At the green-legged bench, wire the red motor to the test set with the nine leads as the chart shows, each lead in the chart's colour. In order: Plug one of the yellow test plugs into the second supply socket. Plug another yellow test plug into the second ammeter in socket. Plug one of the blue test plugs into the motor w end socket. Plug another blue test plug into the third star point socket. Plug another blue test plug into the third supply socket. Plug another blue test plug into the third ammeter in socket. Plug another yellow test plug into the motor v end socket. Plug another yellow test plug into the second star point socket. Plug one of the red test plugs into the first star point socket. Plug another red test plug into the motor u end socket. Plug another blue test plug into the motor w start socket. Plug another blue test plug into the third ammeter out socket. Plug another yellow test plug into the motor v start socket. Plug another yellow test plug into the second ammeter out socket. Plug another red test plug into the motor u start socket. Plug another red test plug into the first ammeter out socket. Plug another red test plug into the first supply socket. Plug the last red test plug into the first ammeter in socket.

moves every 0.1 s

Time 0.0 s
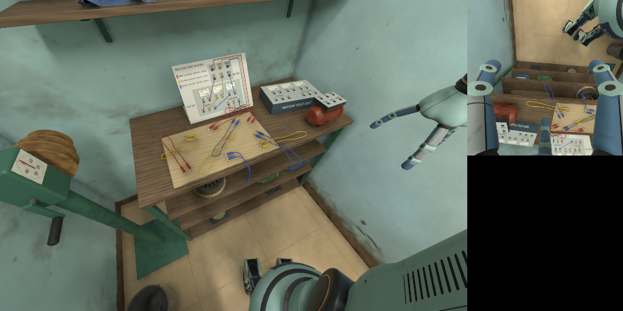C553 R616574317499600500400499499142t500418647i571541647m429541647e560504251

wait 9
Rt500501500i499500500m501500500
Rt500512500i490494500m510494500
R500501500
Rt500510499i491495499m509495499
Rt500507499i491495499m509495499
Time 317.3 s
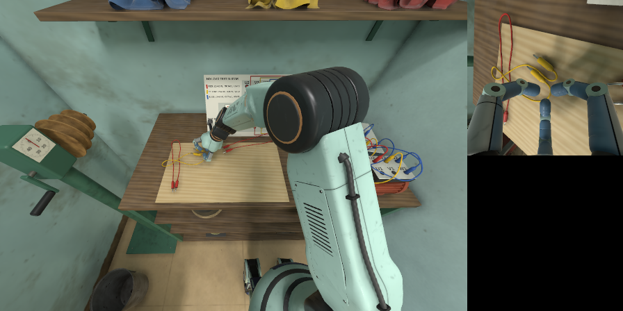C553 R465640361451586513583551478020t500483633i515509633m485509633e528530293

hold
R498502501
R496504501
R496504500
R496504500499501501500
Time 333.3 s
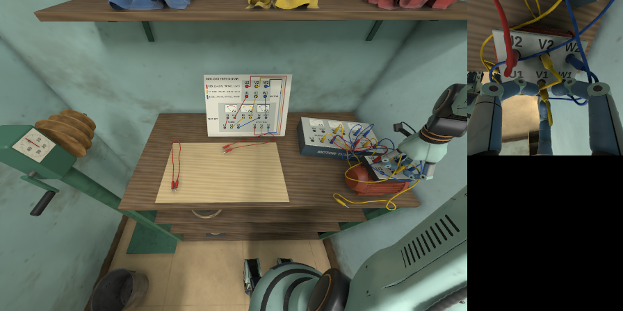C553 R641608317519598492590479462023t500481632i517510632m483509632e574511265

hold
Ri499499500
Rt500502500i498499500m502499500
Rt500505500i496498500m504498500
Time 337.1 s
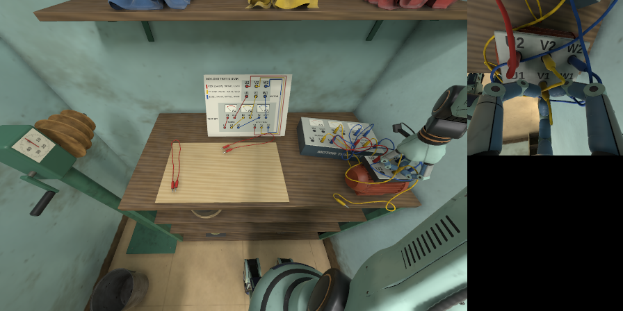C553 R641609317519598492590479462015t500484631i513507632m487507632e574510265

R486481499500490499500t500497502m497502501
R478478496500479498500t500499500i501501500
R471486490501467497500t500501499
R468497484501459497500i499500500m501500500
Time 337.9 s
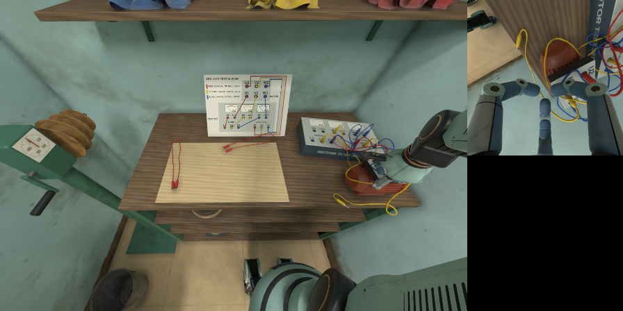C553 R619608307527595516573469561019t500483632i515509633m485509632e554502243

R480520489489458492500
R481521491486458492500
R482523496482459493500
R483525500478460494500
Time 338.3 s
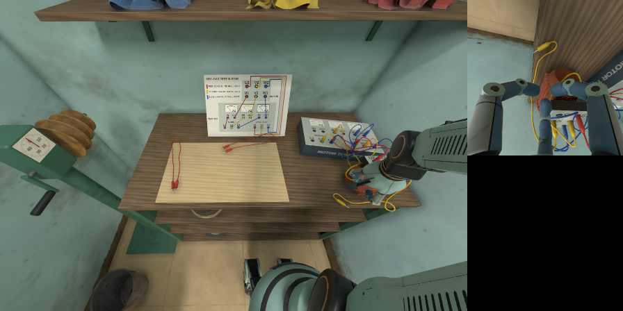C553 R611617304528595511518483597019t500483632i515509633m485509632e553502242

R486527505474462496500
R489527508472464497500
R493528509470467499500
R495530509469470500500
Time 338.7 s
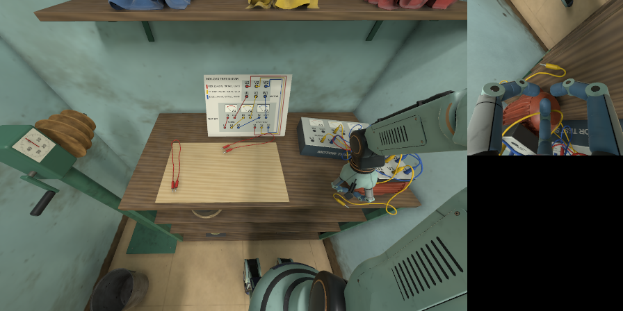C553 R607628306531594489470521593019t500483632i515509633m485509632e560506259

R497530507471474502500
R499528504475479503500
R501523501483487502500
R501518499490493501500
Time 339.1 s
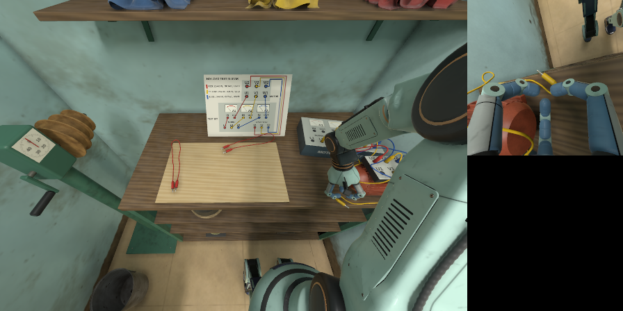C553 R606640307536586464442550564019t500483632i515509633m485509632e565516279

R500510499
R500503499499499500500
hold
R500500500
hold
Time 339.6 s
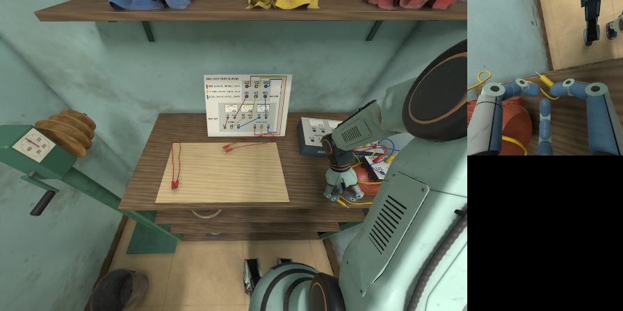C553 R606642307536586463441552562019t500483632i515509633m485509632e566518282

R501501500
R501503498
R502504497
R502505497
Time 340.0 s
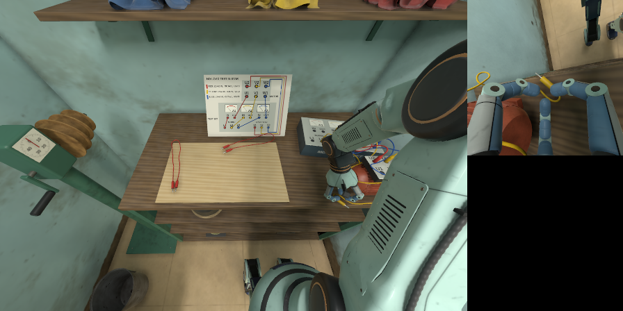C553 R607643306536586463441552562019t500483632i515509633m485509632e567518282

R502505498
R501505498
R501504497
R502504497500500501500
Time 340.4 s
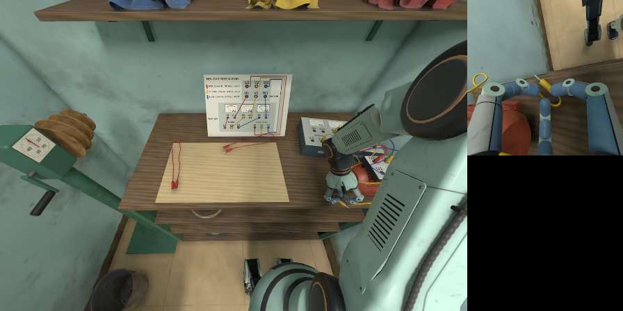C553 R608645305536586463441552562019t500483632i515509633m485509632e567519283

R502505497
R502505497
R502505498
R501505499
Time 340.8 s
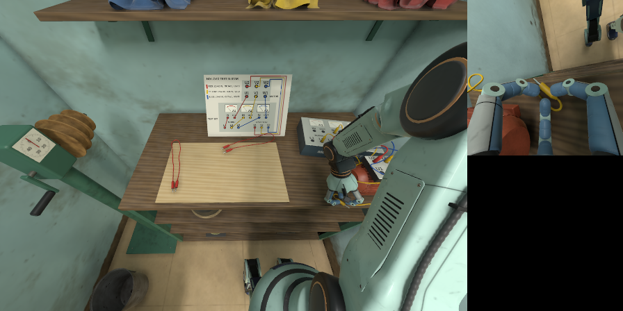C553 R609648304535586463440551562019t500483632i515509633m485509632e568520284

R501505499
R501505499
R500506500
R500506500
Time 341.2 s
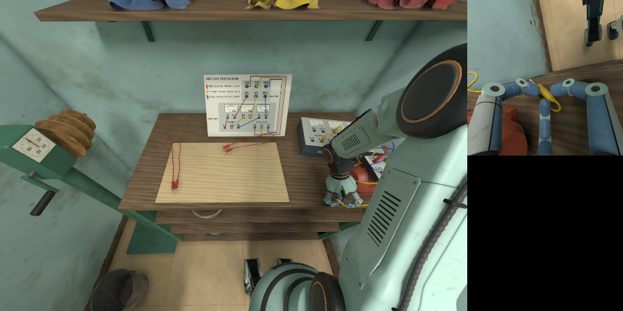C553 R609650304535586463440551562018t500483632i515508632m485508632e569521286

R500506500
R500499500m499501501
Rm499502501
Rm499503501
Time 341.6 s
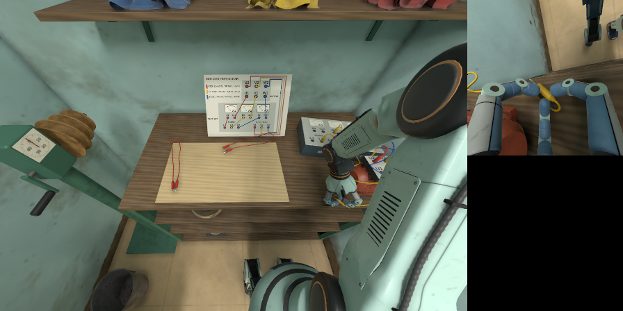C553 R609650304535586463440551562019t500482632i515509633m485508632e569521286

Rm499502501
hold
hold
R500501500m499502502
R500502500
R500502500
Rm499503501
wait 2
Rt500505500i496498500m504499500
R501502500500500499500
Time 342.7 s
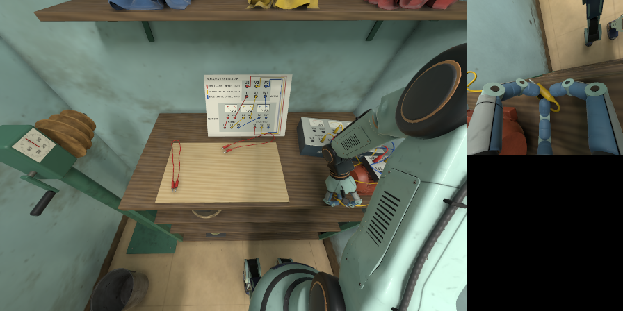C553 R609650304535586463440551562017t500484632i514508632m485508632e569521286

Rt500502500i496498500m504498500
Rt500498500i496498500m500501500
Rt500501499i497499498m503499498
R500502499t500503499i496498497m505498497
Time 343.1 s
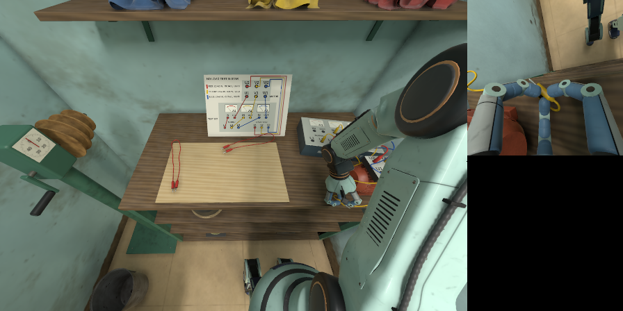C553 R609650304536586463441551562012t500485632i511506633m487506632e569521286

hold
Rt500504499i495498497m506498497
Ri495498496
Rt500504499i494497496m507497496
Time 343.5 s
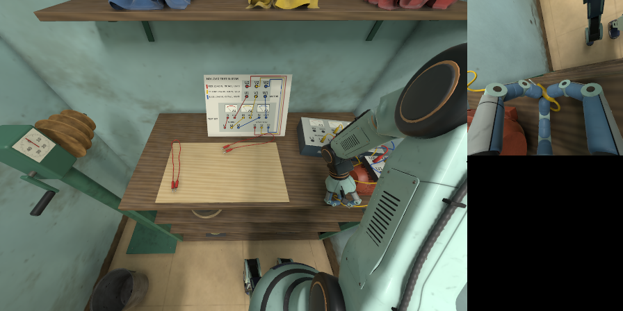C553 R609650304536586463441551562011t500487631i511505632m487506632e569521286

R500498499i493497495m508497495
R500494499
R501487500t500503499i492497495m509496495
R501481500i491497495
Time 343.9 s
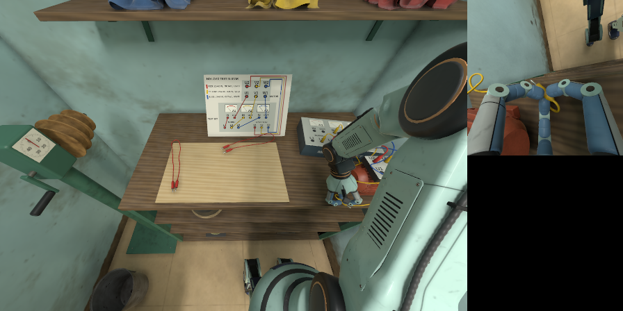C553 R609647303536586463441551562008t500490630i511504632m488506632e568519284

R500478500
R500480500
R500487500
Ri491498494
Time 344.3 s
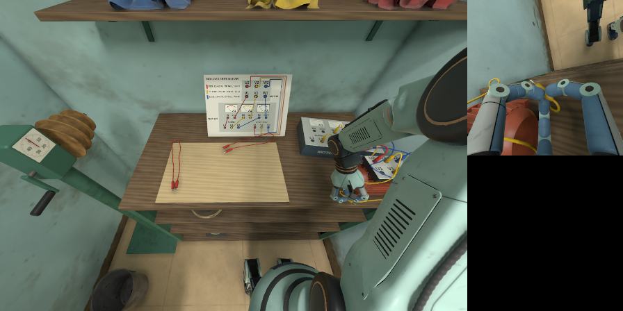C553 R609639304536586464441551562007t500491629i511503632m488505633e566515278

hold
hold
hold
hold
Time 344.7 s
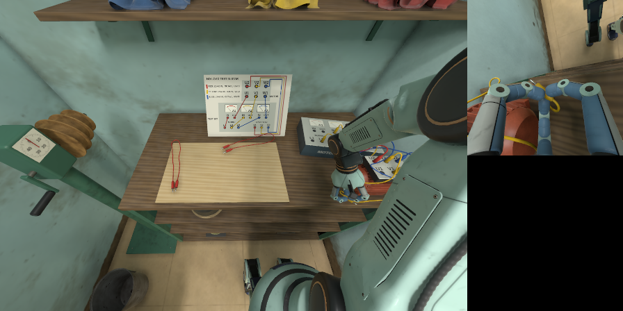C553 R609639304536586463441551562007t500491629i511503632m488505633e566515278

hold
hold
Rt500501500
hold
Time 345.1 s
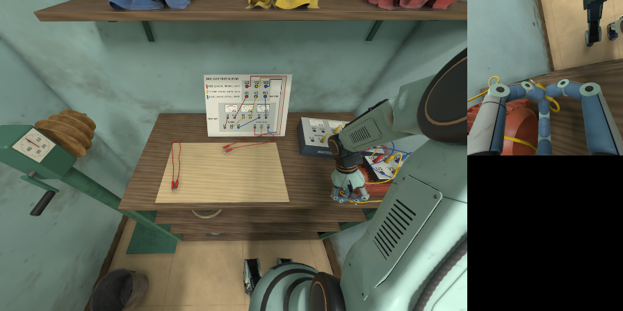C553 R609639304536586463441551562007t500491629i511503632m488505633e566515278

hold
R500492500m509496494
R500483501
R500473502504503501500
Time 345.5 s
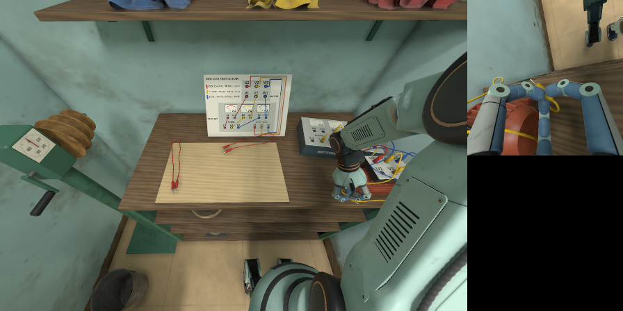C553 R609637304536586463441551562007t500491629i511503632m488505633e565514276

R501463504509506501500
R502452509515510502500
R502446515519514503500
R504446522520518504500
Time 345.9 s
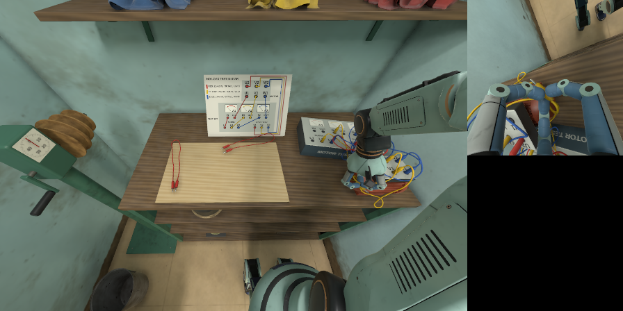C553 R609616308529593478450534579007t500491629i511503632m488505633e561506259

R506451530520520505500
R509459541518522505500
R512470549516524505500
R516486554514525504500
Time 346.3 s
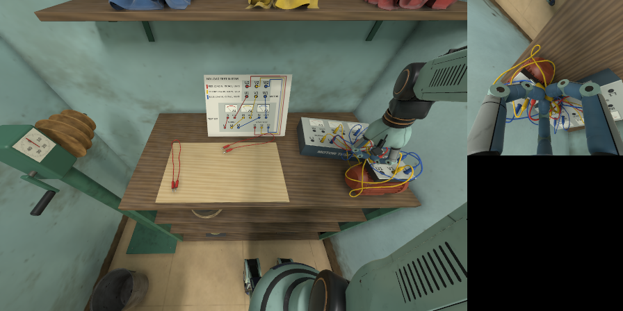C553 R612599323519598495474510596007t500491629i511503632m488505633e561505257

R518500556513524502500i492498495
R518510556514524501500
R519515555516525500500
R520519555518524499500
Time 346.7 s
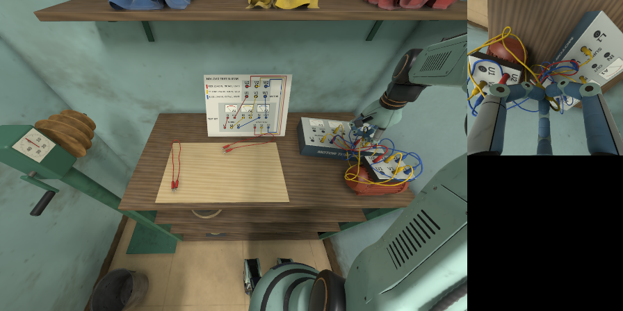C553 R621600351517598511517487598007t500491629i511503632m488505633e569512272

R520522552520521499500
R520526551522520500500
R520528548523518500500t500502500i491498494m510496494
R518528540521514501500
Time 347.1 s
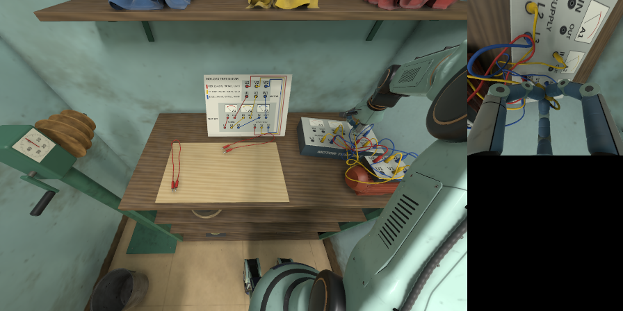C553 R630610373524591533545460580007t500491629i511503633m488505633e575520282

R515528532518510501500
R512524523512506500500i490497494
R508518515507503500500t500502500
R504510507
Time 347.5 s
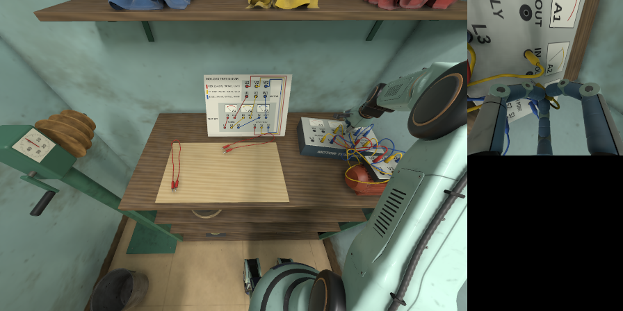C553 R635620385527585546554447566007t500491630i511503633m488505633e580527289

R501503502
hold
hold
hold
R500501500
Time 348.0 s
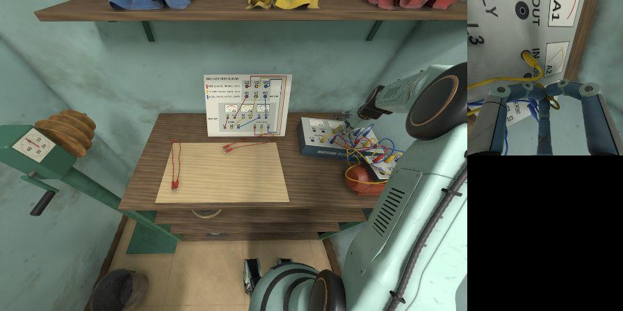C553 R636620385527584547554446565007t500491630i511503633m488505633e580527289

R499503499
R499505499
R499506499
R499506500
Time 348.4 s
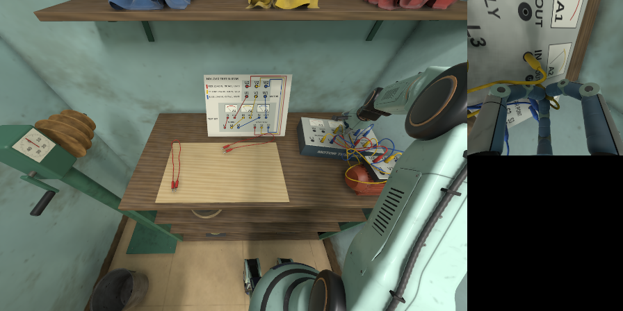C553 R635622385527584547554446565007t500491630i511503633m488505633e580527290

R500506500
R500505500
hold
hold
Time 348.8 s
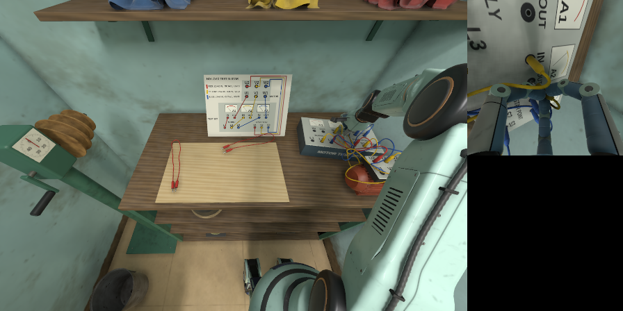C553 R635624385527584547554446565006t500492629i511503633m488506633e580528290

hold
hold
hold
R500500499t500504499i487496491m513494491
R499500497t500505497i485495489m515493489
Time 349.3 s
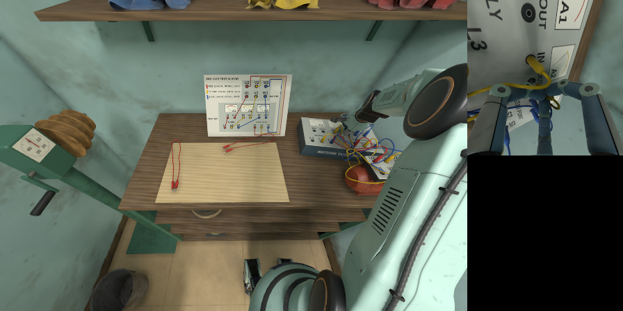C553 R635624385527584547554446565006t500492629i511503633m488506634e580528290

R498499496
R498500495t500504498
R497500495i484495489m515492489
R498502496
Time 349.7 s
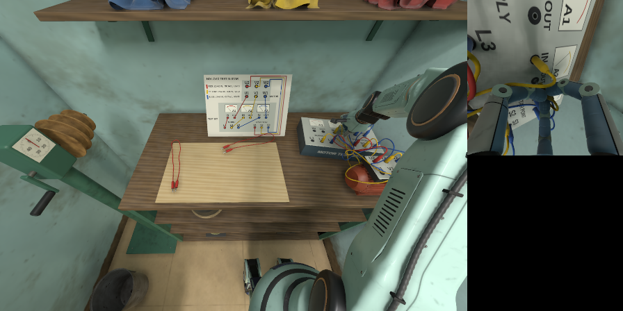C553 R634624383527584547554446565005t500494628i512503634m488506634e580526289

R499504498
R500506499
R500508500i484494488
R500509500t500504499
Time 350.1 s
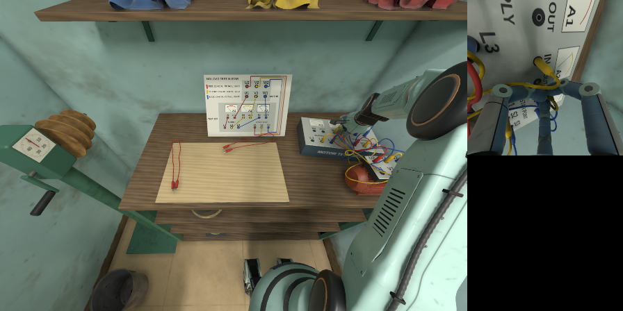C553 R634625383527584547553446565005t500495628i512503634m488506634e580527289

R500506500
hold
R500505500i483494488m515491488
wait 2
Rt500501500i486495490m513492490
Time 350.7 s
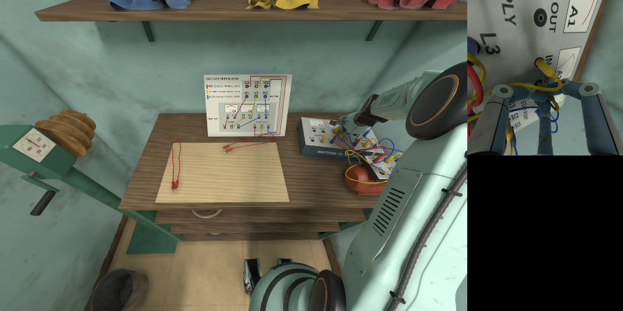C553 R634626383527584548553446565004t500495628i512503634m489507634e580527289

R500504500t500495502i493500494m506496494
R500503501497500501500t500488504i502504498m498501498
R501501501494500503500t500487504i504506499m495503499
R502499502489500505500t500490503i505507500m495503500
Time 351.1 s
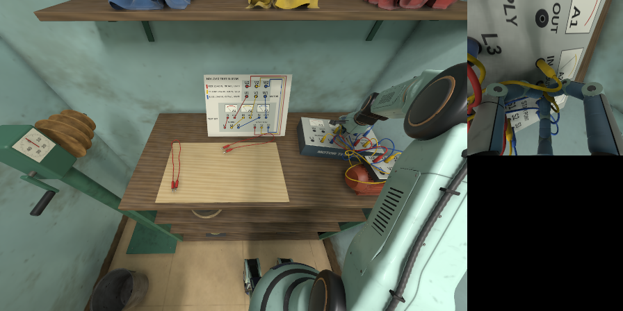C553 R634626382525586544554450567014t500485631i513506632m487508632e580528290

R502499503485501507500t500494502m495503501
R502500504483501508500t500498501i501502500
R503501504482501508500
R502501502487500506500t500501499i499499500
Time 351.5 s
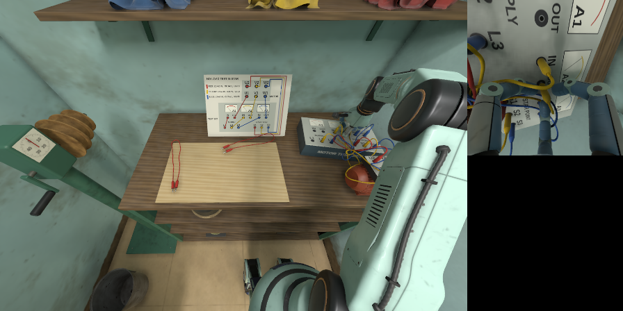C553 R635626383515597521559474576023t500480633i517510632m483510632e585538298

R501501501494500503500i500499500
hold
hold
hold
Rt500505500i496498500m503499500
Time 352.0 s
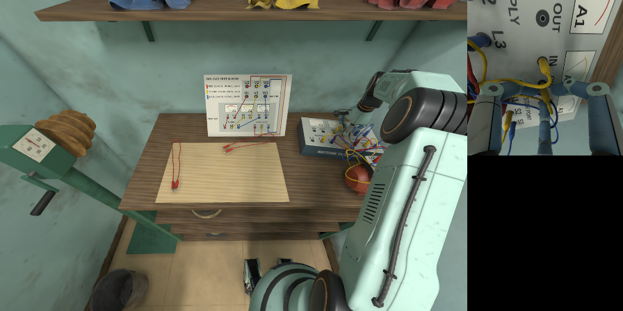C553 R635626383513598516560480577023t500481632i516509632m483510632e586541300

Rm504498500
Rt500504500i496498500
Rt500504500i496498500m504498501
Rt500504500i496498500m504498501
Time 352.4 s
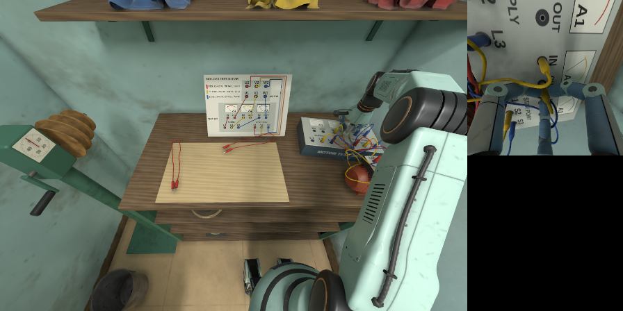C553 R635626383513598516560479577012t500486632i512507633m487507632e586541300

Rt500504500i496498500m504498500
Rt500500499i499499499m501500499
Rt500506496i491495494m509495494
Rt500511492i484491487m516491488
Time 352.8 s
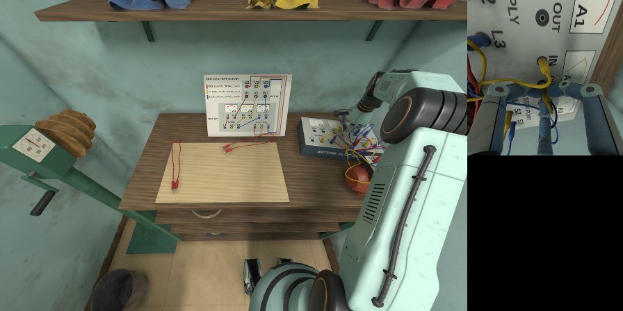C553 R635626383513598516560480577008t500488632i510506633m489506632e586541300

Rt500515490i480489483m519489484
hold
R501502501
R502505502501500500500
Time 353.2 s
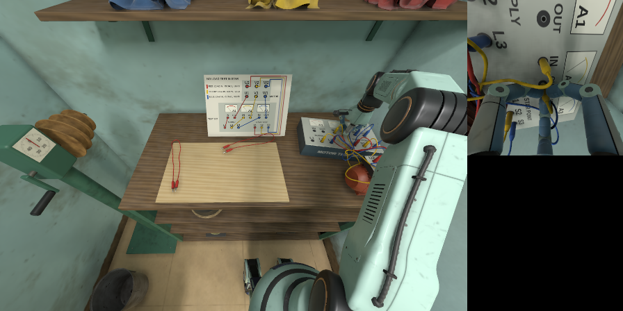C553 R635626383513598516560480577007t500488632i510505632m490505632e586541300

R502507502
R502509502
R502510502
R502512502
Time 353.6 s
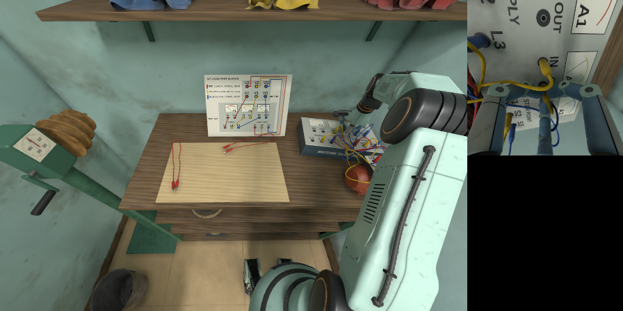C553 R635627384513598517560479577007t500489631i510506632m490506632e587542301

R502513502
R502513503
R502514502
R502516503
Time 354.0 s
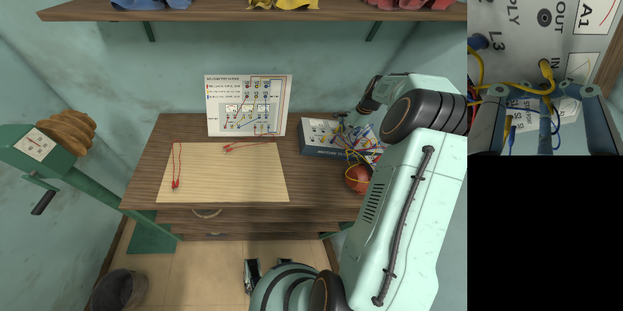C553 R635628384513598517560479577007t500489631i510506632m490506631e587542301

R502518503
R502502502
R502501503
hold
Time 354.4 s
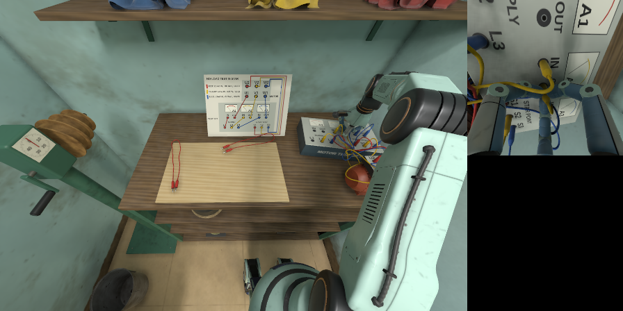C553 R635628383512598516560480577007t500489632i510505632m490506631e587542300

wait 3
R502504502t500514491i482490485m518490486
Rt500508494i488493490m512494491
Rt500499499i499499497m502499498
R501502502t500494501i505503500m496503501
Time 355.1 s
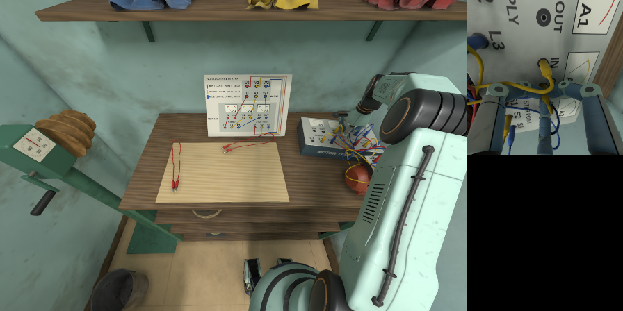C553 R635628383512598516560479577008t500488631i510505632m490506631e587542301

R499496499i506504501m495504501
R495488496t500495502i505504502m495504502
R489477492501501502500t500498501i502502501m496504502
R483469489502502503500m497502501
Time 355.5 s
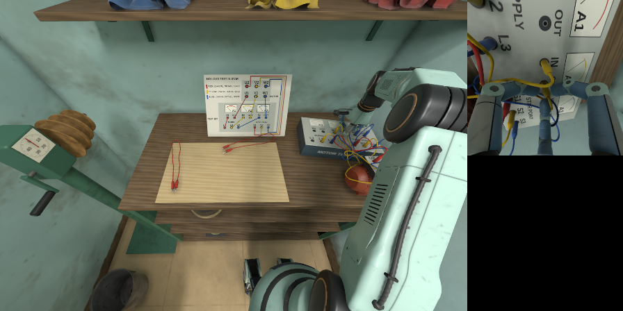C553 R632623382512598517561479577021t500482633i516509633m484509633e585538297

R476462486503504505500m500500501
R468459484503505506500t500501500m501499500
R462458484503506506500
R459460484504507507500
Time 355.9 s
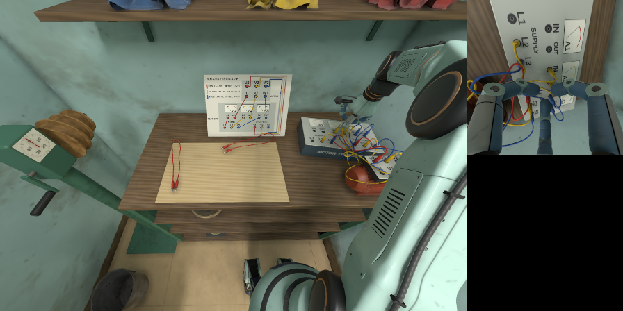C553 R621608376507598521566480572021t500482633i515509633m484509633e576524287

R456462485505507507500
R455465486504507506500
R452468487504508506500
R450470487504509506500
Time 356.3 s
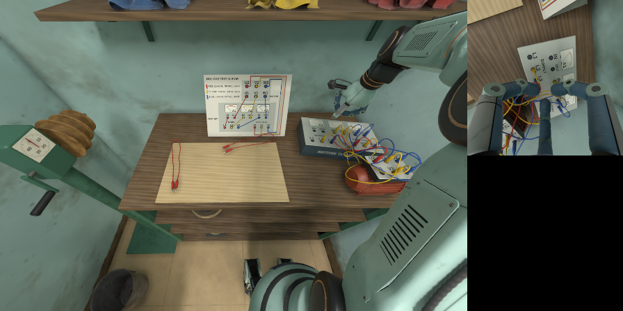C553 R598590369500596529577481561020t500483633i515509633m484509633e566512272

R449474488503508505500
R446477490502509505500
R445484492501509505500
R443492494501509506500
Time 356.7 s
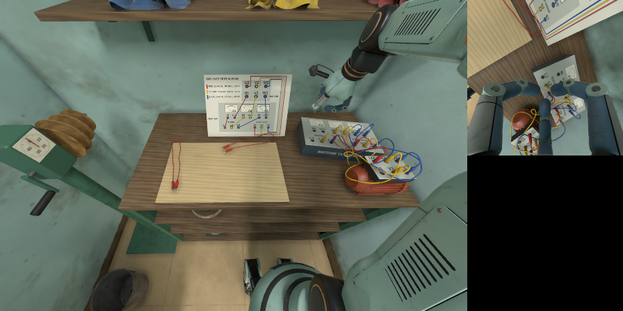C553 R575580365499594533586484549020t500483633i515509633m484509633e557506261

R442502497500509506500
R444511500498508507500
R445521503496508508500
R449529505495508509500
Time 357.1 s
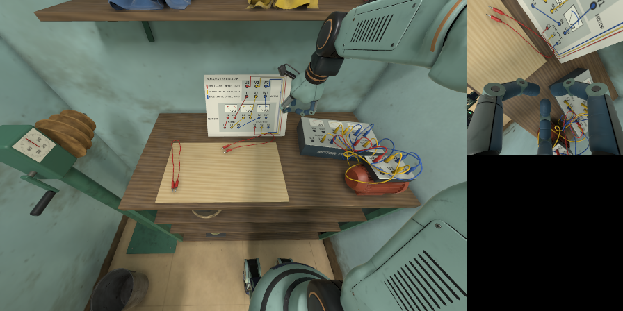C553 R550584364494595531593494537020t500483633i515509633m484509633e553506260

R453535507494508510500
R455538508493507512500
R458541509491507513500
R461542509490506514500
